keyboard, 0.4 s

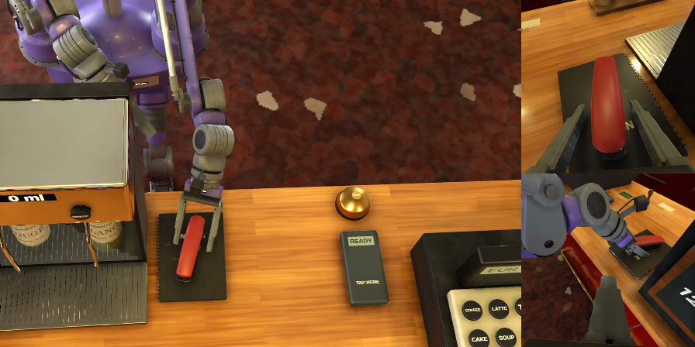R -135 1305 800, 64 62 -45, -58 0 -82, 0. L -28 1433 591, -15 67 -73, -98 0 20, 64. Camera 1465, 8 88 47, 100 -9 0

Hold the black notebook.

L> d11 r55 w59
